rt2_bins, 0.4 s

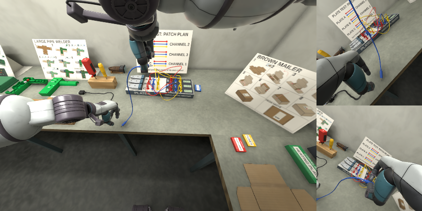R 573 59 1141, 6 -5 -100, 100 -5 7, 0, tips 24 44 132, 27 68 135, 9 55 79. L 525 263 844, -2 2 -100, -96 26 3, 14, tips 21 -34 153, 23 -82 155, 8 -55 93. Base. Camera 222 3 1353, 63 3 -78, 4 -100 0

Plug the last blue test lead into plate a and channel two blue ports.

0 128 128 128 128 128 128 255 128 128 128 128 128 128 128 128 128 128 128 128 128 128 128 223 128 128 128 128 128 128 128 128 128 128 128 128
